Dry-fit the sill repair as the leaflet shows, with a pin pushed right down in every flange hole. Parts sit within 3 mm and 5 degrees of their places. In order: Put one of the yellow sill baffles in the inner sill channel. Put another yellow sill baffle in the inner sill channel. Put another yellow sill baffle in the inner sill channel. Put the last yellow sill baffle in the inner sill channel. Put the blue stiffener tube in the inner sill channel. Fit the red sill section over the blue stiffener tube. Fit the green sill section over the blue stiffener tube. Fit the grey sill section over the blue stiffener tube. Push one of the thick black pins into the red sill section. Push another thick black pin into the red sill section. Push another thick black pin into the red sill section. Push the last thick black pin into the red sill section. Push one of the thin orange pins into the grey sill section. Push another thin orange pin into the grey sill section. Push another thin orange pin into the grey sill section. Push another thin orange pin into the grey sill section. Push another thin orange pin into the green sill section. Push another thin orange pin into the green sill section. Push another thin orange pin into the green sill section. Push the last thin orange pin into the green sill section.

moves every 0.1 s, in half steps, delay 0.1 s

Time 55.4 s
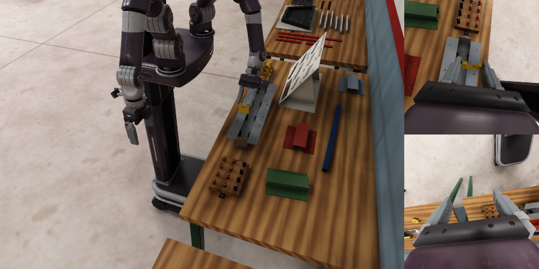C543 R441681435500600500536500593094e452571480 L542706503473572436407497537048e538601565

L506498430489498503500
L505520465
L503544492
L502554501
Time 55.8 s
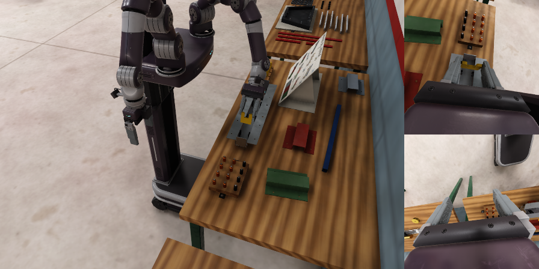C543 R440681435500600500536500593094e452571480 L543710490472568432407497536048e538609557

L501552503
L501532503
hold
hold
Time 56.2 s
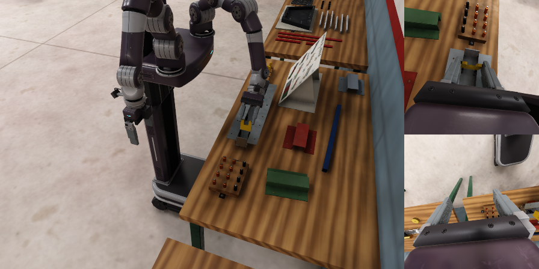C543 R441681435500600500536500593094e452571480 L543719490472568432407498536048e540618555

hold
hold
hold
L498496503
hold
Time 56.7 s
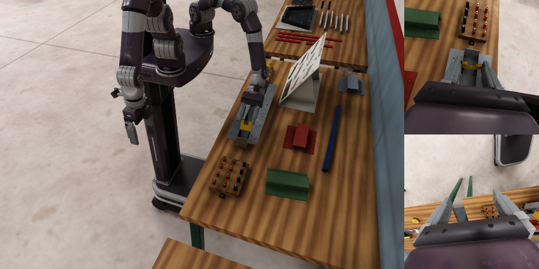C543 R441681435500600500536500593094e452571480 L543718490472568432407498536048e540618555

hold
hold
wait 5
L498510506503500495500
L498520511505500492500
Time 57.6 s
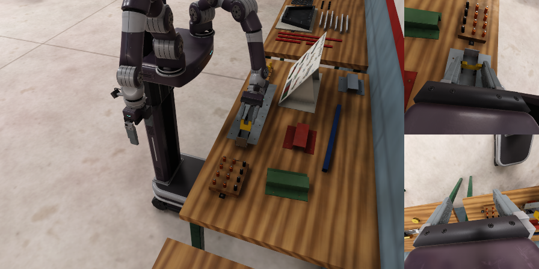C543 R441681435500600500536500593094e452571480 L543718490473568432407498536048e540617555

L497518508504500493500
L498510503
L499510502
L501514503
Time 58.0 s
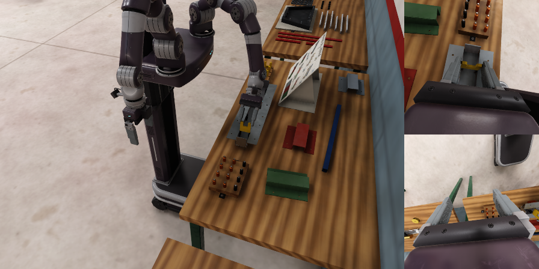C543 R441681435500600500536500593094e452571480 L543722491475571434407501536048e539619554

L501522503
L499526502
L498528503
L501524503
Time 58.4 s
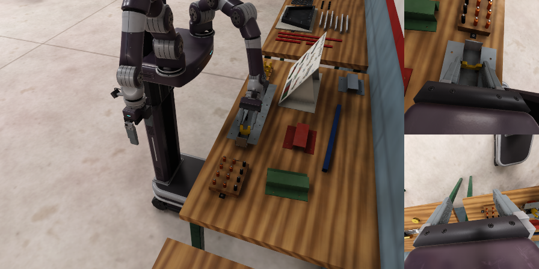C543 R441681435500600500536500593094e452571480 L543728491475571434407501536048e540625553

L500516504
hold
hold
L498500503500500500513
